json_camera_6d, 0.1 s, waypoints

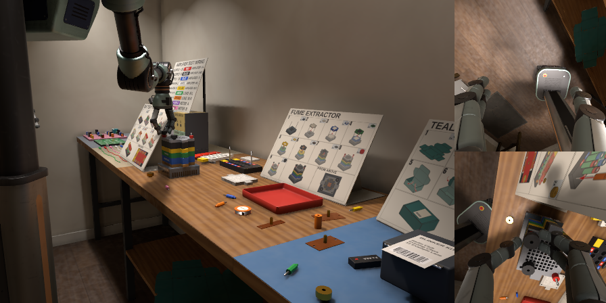R -257 -86 1433, 0 98 18, 63 -14 77, 27, tips 0 -23 145, 12 22 147, -12 21 147. L -758 -100 1281, 0 98 18, 99 2 -13, 126, tips 0 75 145, 12 -74 147, -12 -74 147. Base. Camera 350, 0 -98 -18
{"right": {"position": [-0.257, -0.086, 1.433], "rotation": [-0.779, -0.110, 0.617, 0.627, -0.140, 0.767], "gripper": 0.027, "thumb": [0.000, -0.023, 0.145], "index": [0.012, 0.022, 0.147], "middle": [-0.012, 0.021, 0.147]}, "left": {"position": [-0.758, -0.100, 1.281], "rotation": [0.135, -0.175, 0.975, 0.991, 0.020, -0.134], "gripper": 0.126, "thumb": [0.000, 0.075, 0.145], "index": [0.012, -0.074, 0.147], "middle": [-0.012, -0.074, 0.147]}, "base": [0.000, 0.000, 0.000]}

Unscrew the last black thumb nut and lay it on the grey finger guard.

{"right": {"position": [-0.258, -0.087, 1.435], "rotation": [0.066, -0.177, 0.982, 0.998, 0.010, -0.065], "gripper": 0.027, "thumb": [0.000, -0.021, 0.145], "index": [0.012, 0.022, 0.147], "middle": [-0.012, 0.021, 0.147]}, "left": {"position": [-0.758, -0.099, 1.280], "rotation": [0.135, -0.176, 0.975, 0.991, 0.021, -0.134], "gripper": 0.126, "thumb": [0.000, 0.075, 0.145], "index": [0.012, -0.074, 0.147], "middle": [-0.012, -0.074, 0.147]}, "base": [0.000, 0.000, 0.000]}
